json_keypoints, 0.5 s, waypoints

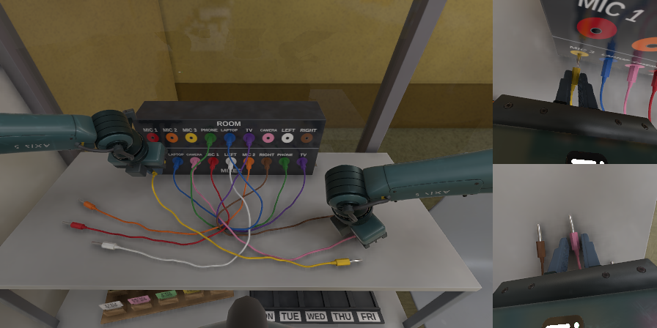R 414 -257 815, 17 -46 -87, -94 -34 0, 22. L 570 240 862, 48 0 -88, -1 -100 0, 13. Base. Head 0 41. Camera 113 0 1282, 75 0 -66, 0 -100 0
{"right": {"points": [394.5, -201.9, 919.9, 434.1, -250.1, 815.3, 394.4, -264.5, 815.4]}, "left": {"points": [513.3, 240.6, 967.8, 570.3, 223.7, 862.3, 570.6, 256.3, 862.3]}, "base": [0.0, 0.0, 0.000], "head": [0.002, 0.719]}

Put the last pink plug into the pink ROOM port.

{"right": {"points": [395.1, -202.5, 919.4, 424.2, -253.8, 814.4, 404.2, -260.9, 814.4]}, "left": {"points": [527.4, 240.0, 967.0, 584.9, 230.1, 861.6, 584.8, 250.1, 861.6]}, "base": [-0.4, 0.1, 0.001]}
